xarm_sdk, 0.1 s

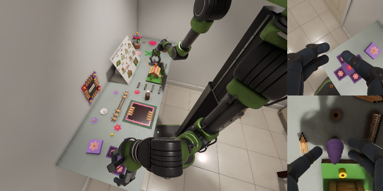R 225 -696 49, 0 0 -100, -99 17 0, 42, tips 0 -30 145, 12 29 147, -12 29 147. L 482 398 421, 43 30 -85, 57 -82 0, 20, tips 0 19 145, 12 -18 147, -12 -18 147. Base. Camera 418 459 935, -5 -61 -79, -100 2 5
right.set_servo_cartesian([224.7, -696.4, 48.6, 179.9, 0.0, -99.5])
right.set_gripper_position(284)
right.move_thumb(0.0, -30.1, 145.5)
right.move_index(11.5, 29.0, 146.7)
right.move_middle(-11.5, 29.1, 146.5)
left.set_servo_cartesian([481.8, 397.6, 421.1, -179.8, -31.7, 34.7])
left.set_gripper_position(132)
left.move_thumb(0.0, 19.1, 145.5)
left.move_index(11.5, -17.6, 146.8)
left.move_middle(-11.5, -17.6, 146.8)
base.move(0.0, 0.0, 0.0)

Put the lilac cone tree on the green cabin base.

right.set_servo_cartesian([224.8, -696.7, 48.6, 179.9, -0.1, -99.5])
right.set_gripper_position(248)
right.move_thumb(0.0, -26.1, 145.5)
right.move_index(11.5, 25.0, 146.8)
right.move_middle(-11.5, 25.1, 146.5)
left.set_servo_cartesian([481.7, 397.6, 421.1, -179.9, -31.6, 34.7])
left.set_gripper_position(133)
left.move_thumb(0.0, 19.4, 145.6)
left.move_index(11.5, -17.9, 147.2)
left.move_middle(-11.5, -18.0, 147.2)
base.move(0.0, -0.1, 0.0)
